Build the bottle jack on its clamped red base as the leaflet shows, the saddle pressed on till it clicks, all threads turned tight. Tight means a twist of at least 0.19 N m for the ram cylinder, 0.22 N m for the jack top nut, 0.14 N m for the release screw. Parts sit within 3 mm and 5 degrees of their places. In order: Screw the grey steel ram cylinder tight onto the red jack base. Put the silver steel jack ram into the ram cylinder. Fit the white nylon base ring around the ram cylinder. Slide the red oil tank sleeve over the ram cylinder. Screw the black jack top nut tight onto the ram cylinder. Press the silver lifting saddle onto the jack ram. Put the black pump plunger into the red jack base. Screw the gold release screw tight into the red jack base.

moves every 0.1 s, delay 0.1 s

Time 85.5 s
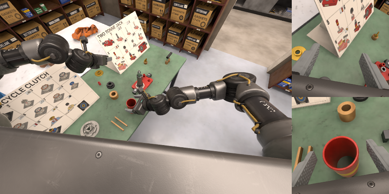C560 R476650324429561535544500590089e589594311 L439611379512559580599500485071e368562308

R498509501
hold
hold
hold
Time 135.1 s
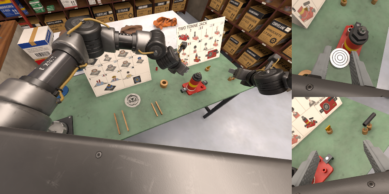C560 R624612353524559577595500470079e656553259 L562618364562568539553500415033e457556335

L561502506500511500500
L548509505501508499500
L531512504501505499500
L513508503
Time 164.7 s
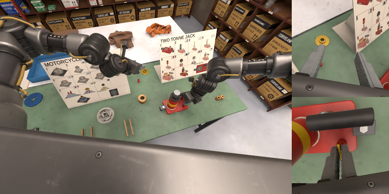C560 R562657327488599502597511521006e619556308 L491610365542559569585500448054e400553330

R499501499492558501500e502508498 L501500500
R499501499492558502500
R499500499492557502500 L500500500
R499500500492557502500
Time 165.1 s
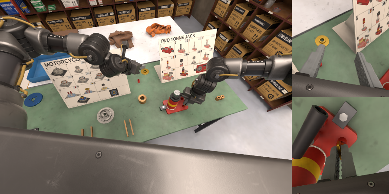C560 R562657327489599502582510443006e620560307 L491610365542559569585500448054e400553330

R499500500492557502500e502505498
R499500500493557502500
R499500500494557501500
R499499500494553501500
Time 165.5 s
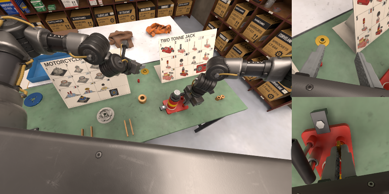C560 R562657327489599501515503401005e621562306 L491610365542559569585500448054e400552330

R499499500496535501500
R499499500498514501500
hold
hold
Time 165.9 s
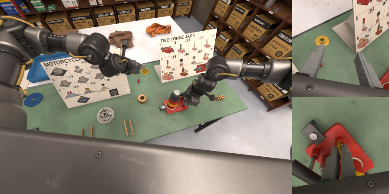C560 R562657328489599501484499401005e621564306 L491610365542559569585500448054e400552330

R499499500500500501537
hold
hold
hold
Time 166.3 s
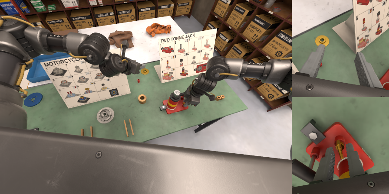C560 R561656328488599501484499401036e621564306 L491610365542559569585500448054e400552330

hold
R501501499
R501500499500496500500
R501500499503475500500
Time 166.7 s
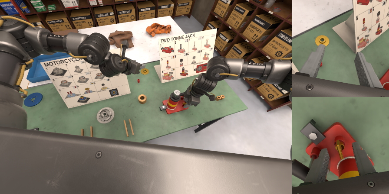C560 R562657327488599501486499401042e622564305 L491610365542559569585500448054e400552330

R501499500506452499500e498491503
R500499500508440499500
R500499500508438499500
R500500500507437500500e498489503
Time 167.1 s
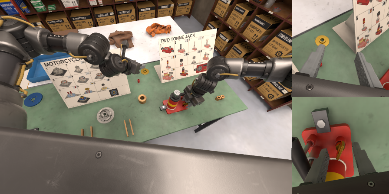C560 R562656327488599501558508419042e621561306 L491610365542559569585500448054e400552330

R500500500507437500500
R500500500508437500500
R500500500508437499500
R500500500508437499500e497491503
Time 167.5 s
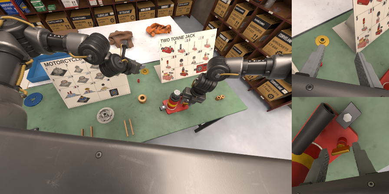C560 R562656327488599501599512495042e620557308 L491610365542559569585500448054e400552330

R500499500508437500500
R500499500507438500500
R500500500507437500500e494489504
R500500500508438500500
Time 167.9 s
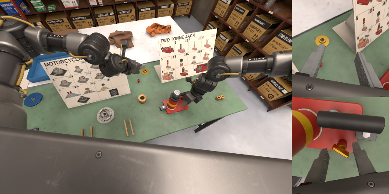C560 R562657327488599500566508575042e618554309 L491610365542559569585500447054e400553330

R500500500508442500460
R500500499505462500460
R500500499502484500460
R500500500500497500460
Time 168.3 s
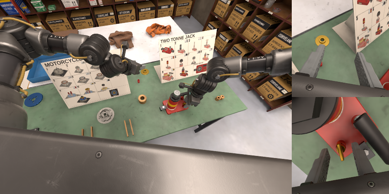C560 R562657327487599501516501599025e617552310 L491611365542559569585500447054e400553330

hold
hold
hold
hold
R500500500499504500500
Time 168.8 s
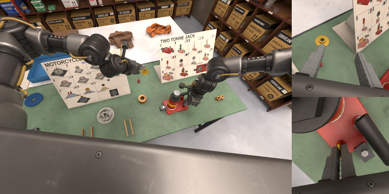C560 R562657328488599501516501599005e617552310 L491611365542559569585500448054e400553330

R500500500497525500500
R500500500494548500500e502505499
R500500499492560500500
R500500499492563500500
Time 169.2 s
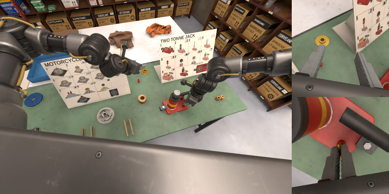C560 R562656328488599502565507576006e618553309 L491610365542559569585500448054e400552330

R500500499491563500500
R500500499491563501500
R500500499491564501500e504506497
R499500499492564501500
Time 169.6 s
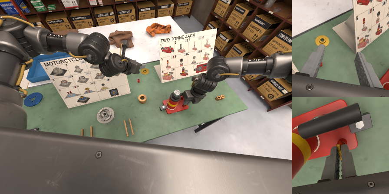C560 R562656328488599501599512496006e620557308 L491610365542559569585500447054e400552330

R499500499492563501500
R499500500492563502500
R499500499492562502500e504509496
R499500500492562502500
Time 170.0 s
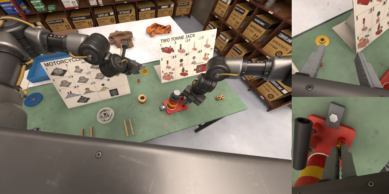C560 R562657327489599501558507419006e620561307 L491610365542559569585500447054e400553330

R499500500492563502500
R499500500493559502500e504507496
R500500499496539501500
R499500500
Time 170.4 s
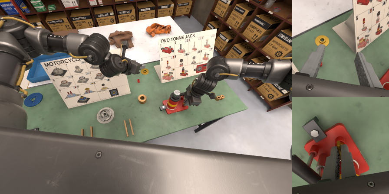C560 R562657328488599501486500401005e621564306 L491610365542559569585500447054e400553330

hold
hold
R499500500499500501537
hold
hold
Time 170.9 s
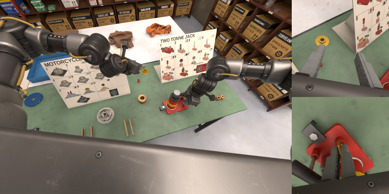C560 R562657328488599501484499401005e621564306 L491610365542559569585500448054e400553330

R500500500500500500500
hold
hold
R500500499501496500500
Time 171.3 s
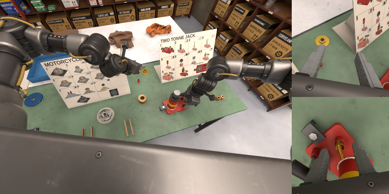C560 R562657328488599501484499401042e622564306 L491610365542559569585500448054e400553330

R500500499503475500500
R500500500506452500500
R500500501507441500500e498491503
R500500500508438499500
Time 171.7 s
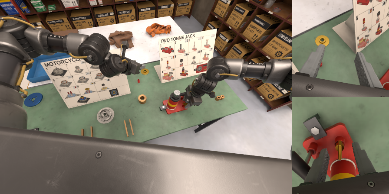C560 R562657328487599501528504404042e621562306 L491610365542559569585500448054e400553330

R500500500508437499500
R500500499508438499500
R500500499507438500500e497491503
R500499500507437500500
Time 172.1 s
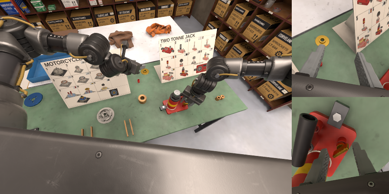C560 R562657327488599501592511461042e620559307 L491610365542559569585500448054e400553330

R500499500508437500500
R500500500508437500500e495490504
R500500500508437500500
R500500500508437499500
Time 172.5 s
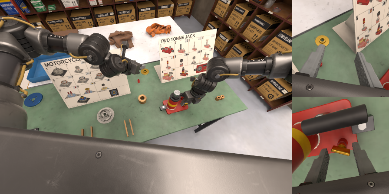C560 R562657328488599501587510548042e618555309 L491610365542559569585500448054e400553330

R500499500508437499500
R500500500507442500460e494490503
R500500500504462500460
R500500499502485500460
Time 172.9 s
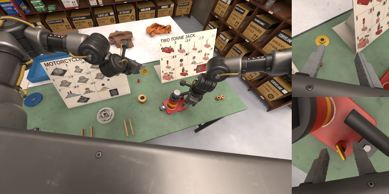C560 R562657328488599501522502598038e617551310 L491610365542559569585500448054e400552330

R500499500500497500469
hold
hold
R500500499500504500500
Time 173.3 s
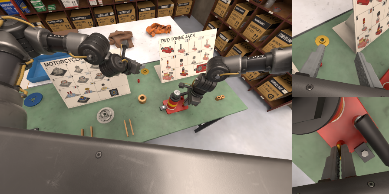C560 R562657327488599500516501599005e616551310 L491610365542559569585500448054e400552330

R500500500497525500500
R500500500494548500500
R500500499492560501500
R500500499492563501500e504508497
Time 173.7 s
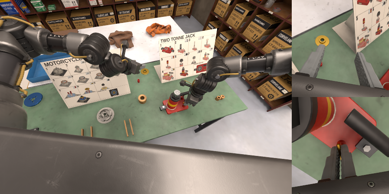C560 R562657328488599501557506582005e618554309 L491610365542559569585500447054e400552330

R500500499492563501500
R500500499491562500500
R500500499491563501500
R500500499491563501500
